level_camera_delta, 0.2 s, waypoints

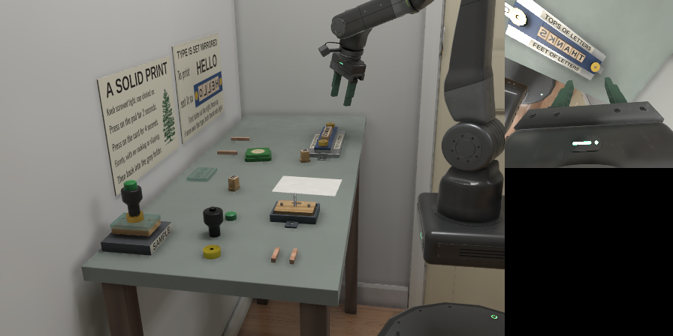R 247 312 1466, -16 97 20, -40 -25 88, 60. Base. Camera 441, -2 33 94, 100 6 0

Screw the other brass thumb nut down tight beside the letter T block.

done
